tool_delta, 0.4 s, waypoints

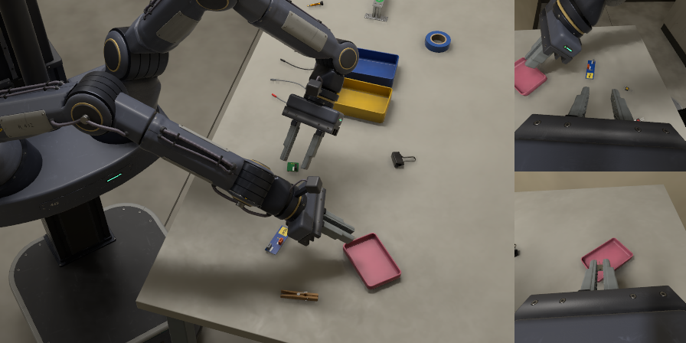R 152 1202 850, 81 58 -11, -14 2 -99, 9. L 58 1163 1008, -38 66 -65, -86 0 50, 37. Camera 1275, -1 77 64, 100 2 0

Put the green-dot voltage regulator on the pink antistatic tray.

R492501532499502498491 L500500501500500500500
